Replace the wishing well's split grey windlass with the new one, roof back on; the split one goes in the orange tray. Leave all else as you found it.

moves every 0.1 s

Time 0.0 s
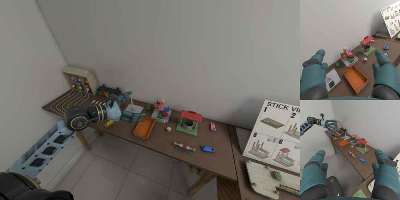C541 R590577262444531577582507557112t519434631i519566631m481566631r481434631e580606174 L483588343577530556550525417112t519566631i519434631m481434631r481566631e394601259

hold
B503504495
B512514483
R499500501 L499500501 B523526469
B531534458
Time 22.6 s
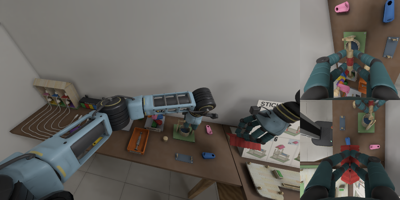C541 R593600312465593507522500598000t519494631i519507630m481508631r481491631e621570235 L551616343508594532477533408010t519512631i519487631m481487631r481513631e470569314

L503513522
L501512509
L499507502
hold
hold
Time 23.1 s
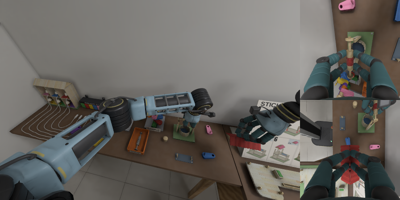C541 R593600312465593508522500598000t519494631i519507630m481508631r481491631e621570235 L552620347508594533478534409010t519512631i519487631m481487631r481514631e472569313

hold
L499500499
L499501499500501500500
L499502499
L499504499
L499505499
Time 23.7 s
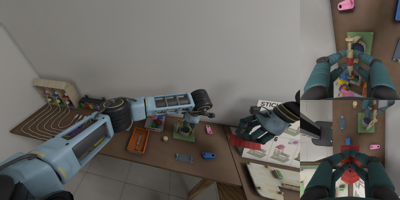C541 R593600312465593507522500598000t519494631i519507630m481508631r481491631e621570235 L552621347509594533477534409010t519512631i519487631m481487631r481514631e472570313

L499506499
L498506500
L498506500
L498506500
L498506499
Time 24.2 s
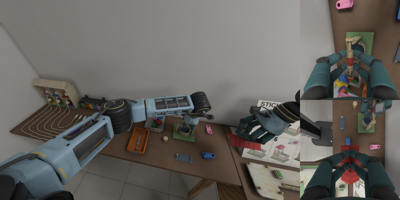C541 R593600312465593507522500598000t519494631i519507630m481508631r481491631e621570235 L552624347509594533477534409010t519512631i519487631m481487631r481514631e472571312

Rt500503499 L499506499
L499505499
Rt500502499 L499505499
L498505499
L498506499
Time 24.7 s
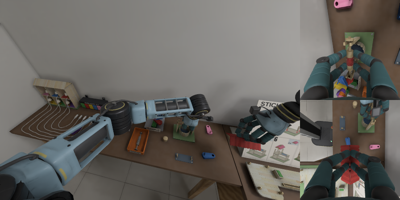C541 R593600312465593507522500598000t519494630i519507630m481508631r481491631e621570235 L552627347509594533477534409010t519512631i519487631m481487631r481514631e472572312

L498506499
L499506499
L499506499t500488495
L499506499
L499506499
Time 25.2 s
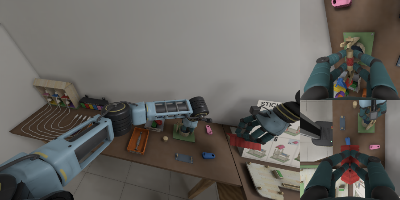C541 R593600312465593507522500598000t519494630i519507630m481508631r481491631e621570235 L552630347509594533477534409010t519513631i519487631m481487631r481514631e472573312

L498505499
L498503499
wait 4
Lt500494498i500511496m500510496r500491496
Lt500499500i500499500m500499500r500499500
L499500500t500502500i500498500m500498500r500502500
Lt500504500i500496500m500496500r500504500
